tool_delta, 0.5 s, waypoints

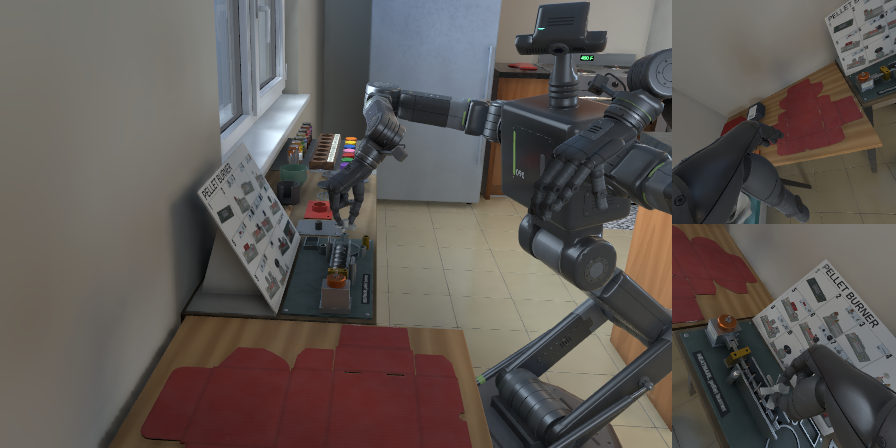R 33 491 1298, 1 100 0, -91 1 -42, 3, tips 16 35 124, 16 60 125, 7 45 63, -10 43 56, -22 42 51. L 364 296 864, 0 100 0, 96 0 28, 96, tips 15 12 123, 21 -106 124, 4 -106 125, -13 -107 122, -28 -104 102. Base. Camera 630, 1 36 93, 100 -2 0

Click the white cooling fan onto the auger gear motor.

R607567499499500498497t502512496i501489496m500500500r500500500l500500500 L500500500500500500500 B500500500
